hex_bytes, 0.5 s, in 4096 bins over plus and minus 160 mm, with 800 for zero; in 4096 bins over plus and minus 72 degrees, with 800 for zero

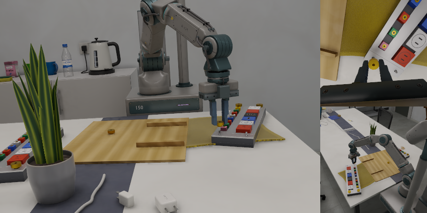R 163 279 991, 0 100 0, 96 0 26, 24. Base. Camera 355, -2 22 98, 100 7 0

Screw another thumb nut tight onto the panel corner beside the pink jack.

7EF7FE894800800800FFF800800800
